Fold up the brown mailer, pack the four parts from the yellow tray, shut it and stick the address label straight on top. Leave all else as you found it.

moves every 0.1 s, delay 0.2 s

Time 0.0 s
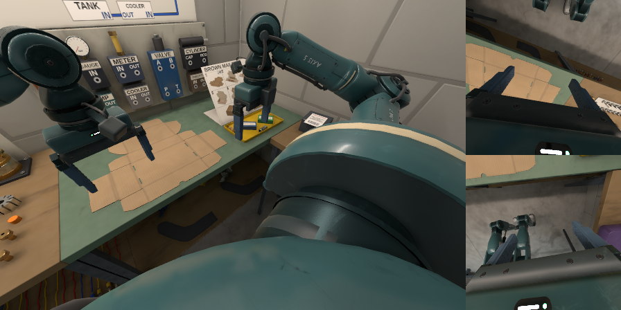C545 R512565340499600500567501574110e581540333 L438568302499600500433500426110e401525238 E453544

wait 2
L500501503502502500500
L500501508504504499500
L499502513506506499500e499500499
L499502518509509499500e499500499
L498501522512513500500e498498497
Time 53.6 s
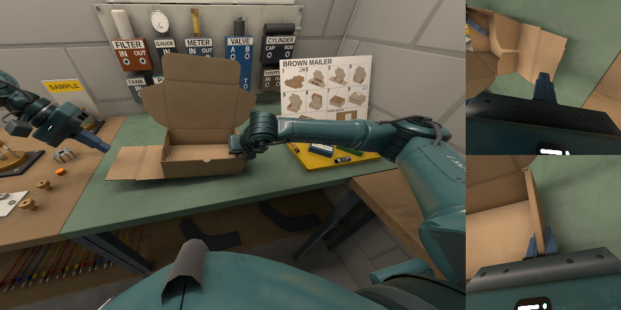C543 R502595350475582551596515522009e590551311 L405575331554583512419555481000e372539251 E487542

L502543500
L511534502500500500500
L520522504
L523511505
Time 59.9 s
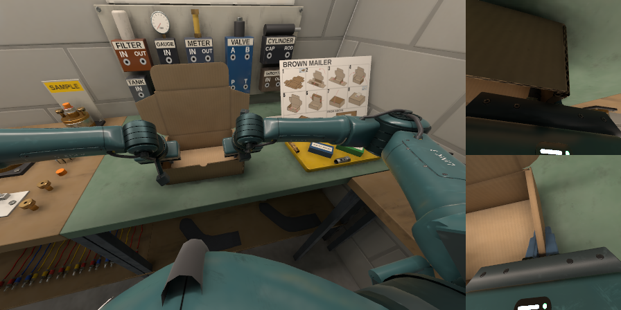C543 R502595350490583554598498522010e583549315 L442596343486583553402497480009e389532274 E487542

R501505499500500494540 L501504500498498504524
R501504498500500495540 L501503499
R501501496500500496540 L502501498
R500495493499500497540 L504496495
R501480487496500498534 L505480489
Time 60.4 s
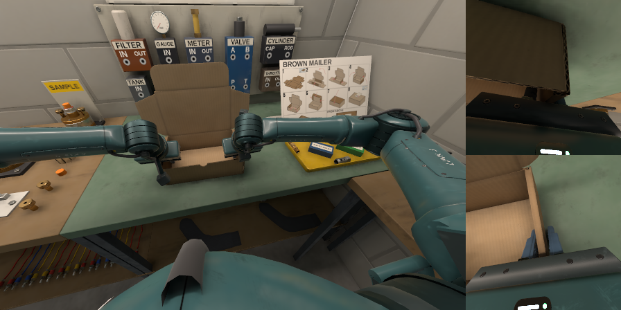C543 R502595349492584554597496522024e582549315 L442596342485584553402495479024e389532274 E487542

R501464482493500499500 L505462484
R504457479490500499500 L504454482
R508460481488503499500 L502455485499498499500
R518472489487515502500 L496463491496492493500
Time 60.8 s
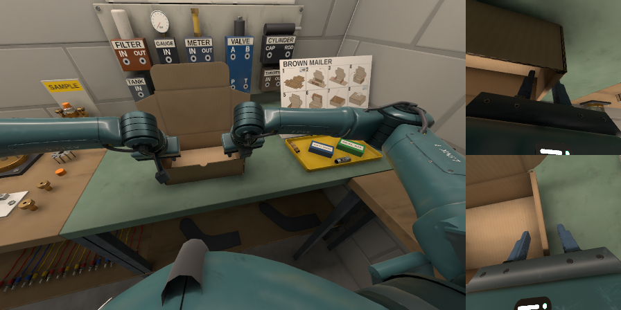C544 R503587344494587549597495522060e582544315 L444587338483584552403493478033e389527273 E487542

R528484497485528505500 L490471497494484486500
R535494504484536506500 L485478502492479481500
R539500508484538506500 L482481505491477479500
R541503509484539506500e523495488 L480482507491477479500e492500490
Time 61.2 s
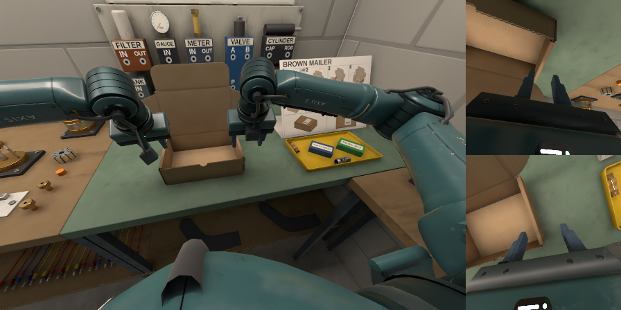C543 R510575339499595532600500503067e584538314 L442571334486588546406502467033e387521269 E487542

R541503509485539506500e524491486 L481481508491477479500
R541501510488540505500 L481480508492477479500
R541502511492541504500 L481480508492477480500
R543504513496542502500 L481481508491477480500
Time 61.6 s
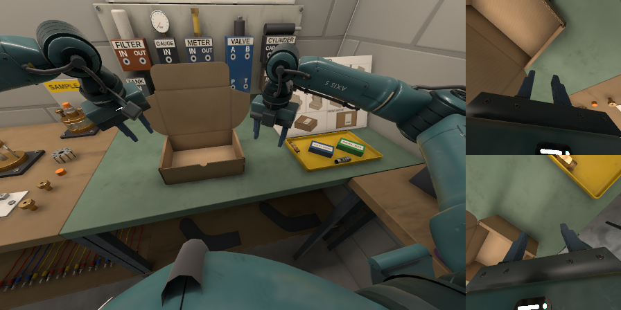C544 R527575343502600508585503447067e594537309 L434563336502595532427523436033e383521264 E487542

R545504514499542500500 L482480508491477480500
R545504514500542500500 L483481509492477479500
R543504514501541500500 L485482511492477480500
R541506514501537499500 L487486516489478481500
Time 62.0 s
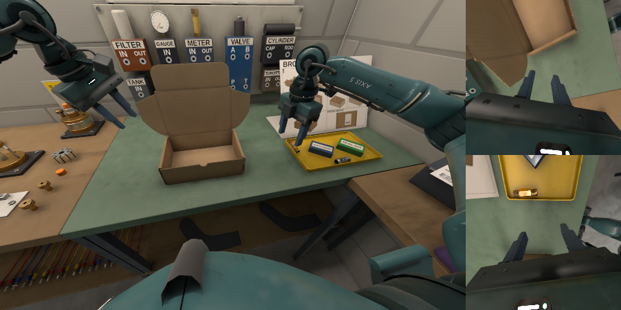C544 R546576348500600499538499407067e603538303 L426554339522595524462530413033e381522262 E487542

R540508513500533499500 L491490522486478482500
R540510513500526499500 L496496528484479483500
R539511513500520500500 L500500531483481486500
R539513512500519500500 L501502522488488491500
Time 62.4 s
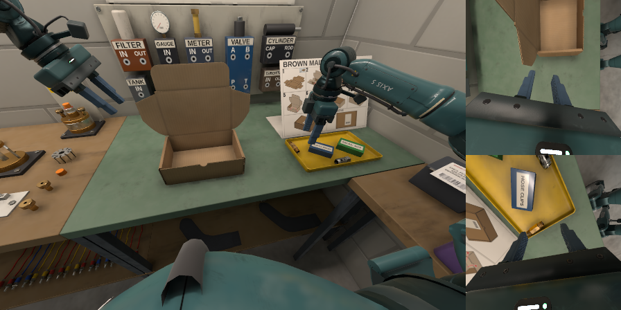C543 R563578354499600500483500401067e610540297 L421547346542589519502521402033e384523266 E487542

R537514512500518500500 L501502508496495497500
R524509507500512499500
R509503502 L498499500501500500500
hold
